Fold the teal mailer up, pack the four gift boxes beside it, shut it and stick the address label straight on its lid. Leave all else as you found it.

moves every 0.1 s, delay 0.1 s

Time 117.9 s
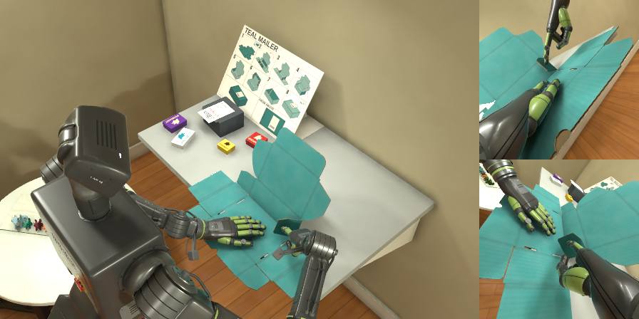C545 R537803454501600498482502598000t532583587i530642598m505540564r491537558l479538555e520771363 L493822476535593509410536477030t556396574i527357596m504346601r482355597l460377585e386782504

R502499501500499500500i494502497
R513493485504489500500i493502497 Li500505506m500517515
R520493478506485501500i494502498 Li500506507
R519497474507487501500i497499501 L497507500
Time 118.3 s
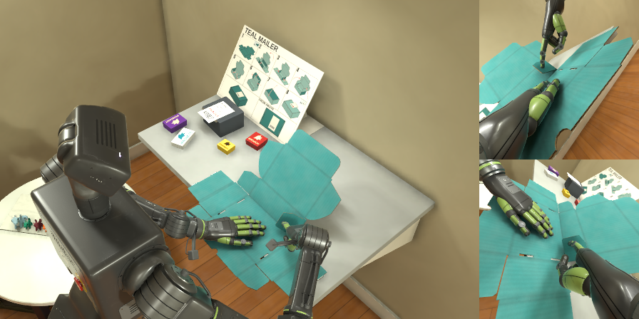C545 R537803455501600497483503598000t532583587i524644595m505540564r491537558l479538555e520770364 L493822476535593509409536477030t556396574i527356596m505346601r483355597l460377585e386782504

R510502466509492502500i502499502 L496494500r500504505
R495506460510497504500i505498502 L496479501497500510500m500517515
R481506462510502503500 L497467502497500512500i499504504m500515513r499500500
R471505469509505502500 L497459503497500513500i499497497m500511509r500497497e528482521
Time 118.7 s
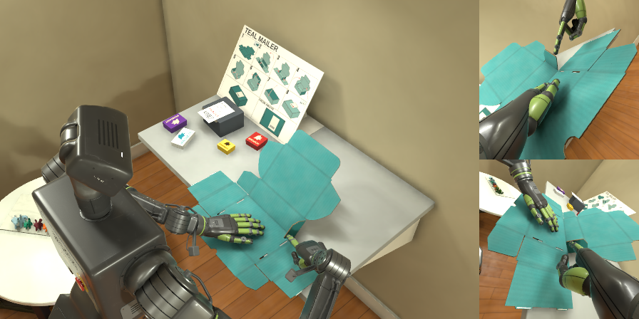C545 R541804441497599510470490595000t532583587i524644596m505540564r491537558l479538555e518768349 L492817476530595508408530477023t556396574i527362602m505355610r483359602l460377585e388780506

R463505475508508502500 L498456503496501513500i500495494m500494495r500496496
R460505480507509502500 L498456503496501513500i500495494m500486488
R459505482507510502500 L499456503497501513500m500485486
R459505483507510501500 L499457503497502513500m500490491r500499499
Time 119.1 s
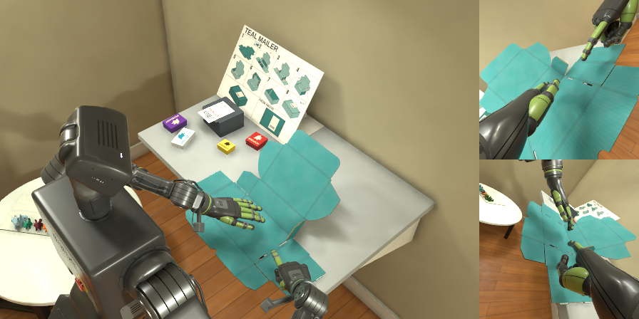C545 R526807430497597523481476595000t532583587i526643597m505540564r491537558l479538555e505767328 L491800477511599503403512477024t556397574i527358598m505357612r482355598l460377585e400773514

R459505483506510501500 L499456503497502513500m500495495r500499498
R465504485505508501500 L499463503497501511500
R481502492503504501500 L499480501r500499498
Lr500499498
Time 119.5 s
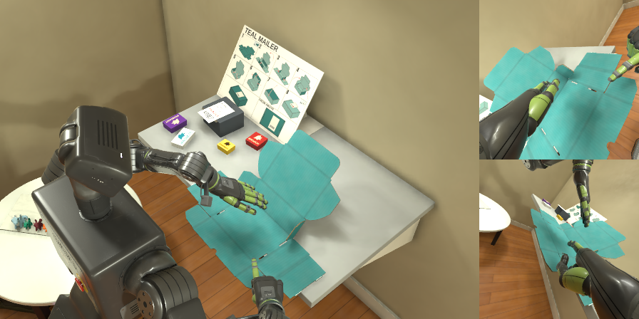C545 R509809424499594533495467594000t532583587i526643597m505540564r491537558l479538555e490763314 L490782478493600499402493480029t556396574i527357597m505347603r483356599l460377585e414764518

R499500501
hold
hold
hold
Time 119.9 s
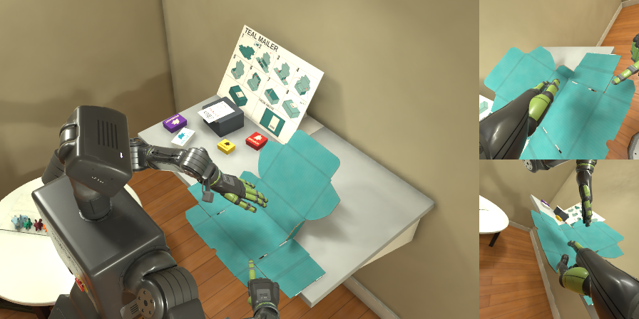C545 R508809424499594534496466594000t532583587i526643597m505540564r491537558l479538555e489763313 L490781478492600499402492480029t556396574i527357597m505347602r483357601l460377585e415763518

Lr500497497
R498500500
L499499501r500497497
Lr499498497
hold
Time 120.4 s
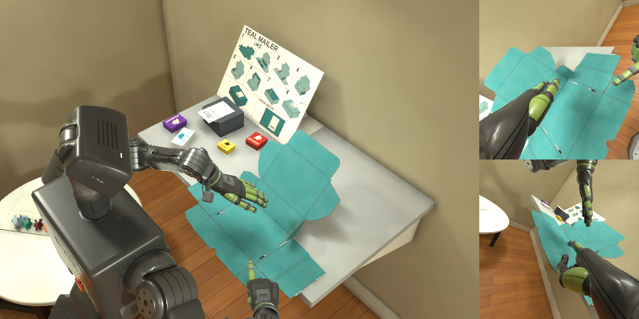C545 R508809424499594534496466594000t532583587i526643597m505540564r491537558l479538555e489763313 L490781478492600498402492480029t556396574i527357597m505347602r483355597l460377585e415763518

hold
Lt507504503i499503504m500501501
Lt521526516i498510511m500510509r501503502
Lt518556535i496525521m499520516r502510510l503504505
Lt489582545i495532523m499537520r504525518l506509510
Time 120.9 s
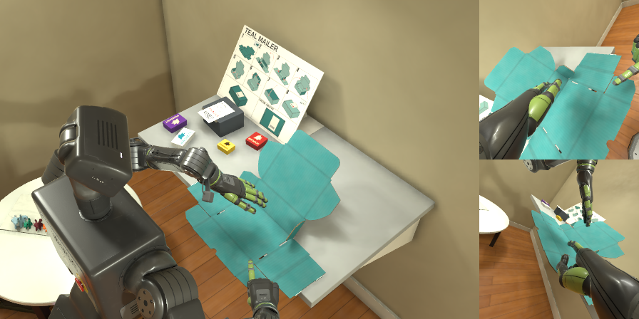C545 R508809424499594534496466594000t532583587i526643597m505540564r491537558l479538555e489763314 L490781478492600499402492480037t569409583i525363604m505353608r483359602l460377585e415763518

Lt444592534m499532513r504530516l510515514
Lm500525507l508511510
Lt465534501i500506503m500512502
Lt490513497r501504501l502505504
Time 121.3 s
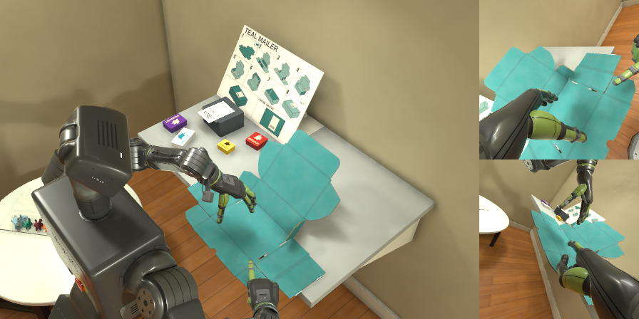C545 R508809424499594534496466594000t532583587i526643597m505540564r491537558l479538555e489763314 L490781478492600499402492480095t531500626i521392623m504388624r487389620l470390598e415763518

Lt493505498
Ll501501501
hold
hold
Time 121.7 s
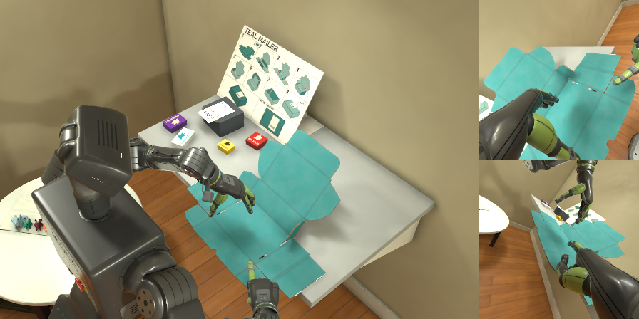C545 R508809424499594534496466594000t532583587i526643597m505540564r491537558l479538555e489763314 L490781478492600499402492480096t516512623i521395624m504394625r488392621l471395602e415763518

hold
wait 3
R490503500503502500500 L501500501499501508500
R481508501506504500500 L504501503497501516500e523488499
R478510502508505499500 L506501503496501518500e526483500
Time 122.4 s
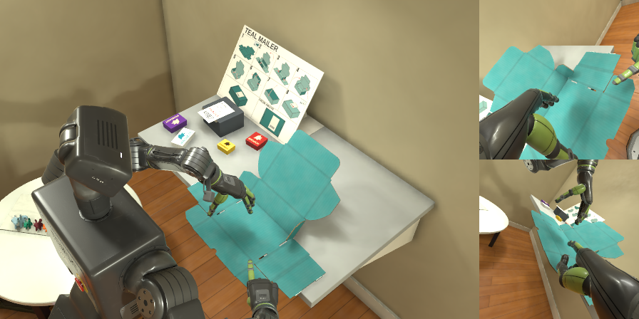C545 R506810424499593536497464593000t532583587i526643597m505540564r491537558l479538555e487763313 L490781479487599498403487480096t515512623i521395624m504394625r488393621l472396602e417763518

R479510502508504499500 L506502504497502518500e524477503
R478509503507504500500 L506503504497502518500e524471504
R478509504508504500500 L507503504497502518500e524469503
R478510504508504500500 L507503504497502518500e524470500
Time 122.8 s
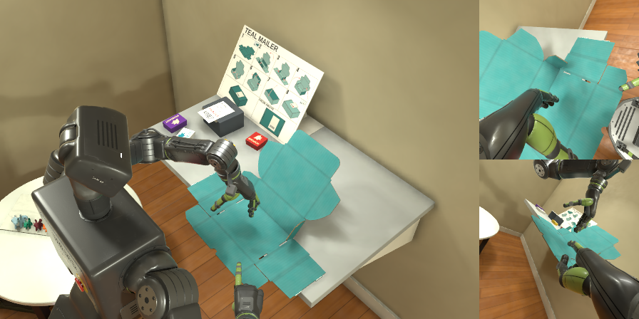C545 R497814425502589546502454589000t532583587i526643597m505540564r491537558l479538555e476766311 L492782480460591494410459484096t515512623i521395624m504394625r488393621l472396602e428753518

R478511504507504500500 L508504504496501518500e524473496
R480513505507504500500 L509508504496501517500e525475492
R483517504506504500500 L508513504497501516500e523480489
R489521501503502500500 L505524504499501510500e515493490
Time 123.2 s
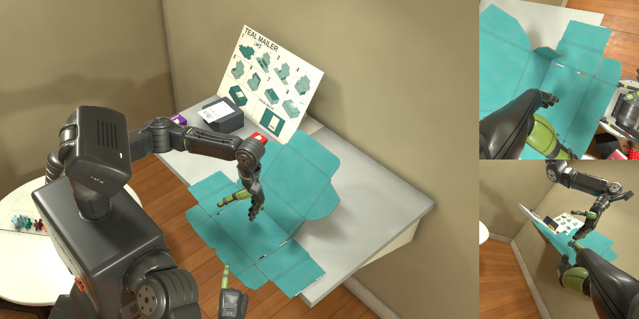C545 R488820427505583556508444582000t532583587i526643597m505540564r491537558l479538555e480764311 L494785481436576491425435490096t515512623i521395624m504394625r488393621l472396602e439741517

R492522501502501500500 L501532502e506507493
R495522501 L498528501500500500500e500511496
R496521501 L498518500
R497513501500499500500 L499509500
